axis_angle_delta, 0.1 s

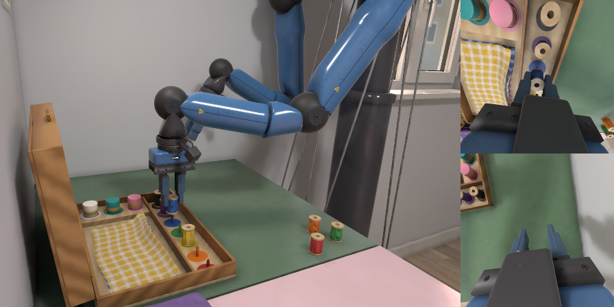R 409 -209 147, 46 0 -89, 0 -100 0, 38. L 565 74 69, 0 0 -100, -100 0 0, 25. Base. Camera 814 795 410, -46 -84 -29, -88 47 5

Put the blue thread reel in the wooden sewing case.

left position: 0.1 0.0 -0.1; rotation: -0.18 -0.98 -0.01 0.1; gripper: 2.0
base: 0.0 0.0 0.0
